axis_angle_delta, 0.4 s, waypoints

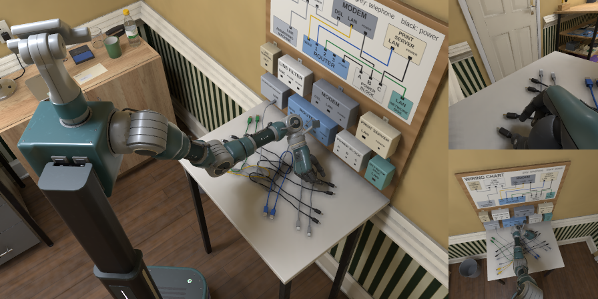R 261 -671 39, -18 -66 -73, -97 26 0, 11, tips 15 29 124, 15 65 126, 6 43 74, -10 40 66, -21 39 60. Base. Camera -626 -485 1248, 64 11 -76, 8 -99 -8

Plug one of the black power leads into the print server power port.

position: -0.3 -2.8 -0.6; rotation: -0.32 -0.12 0.94 0.9; thumb: 0.0 0.0 0.0; index: 0.0 0.0 0.0; middle: 0.0 0.0 0.0; little: 0.0 0.0 0.0
base: 0.0 0.0 0.0
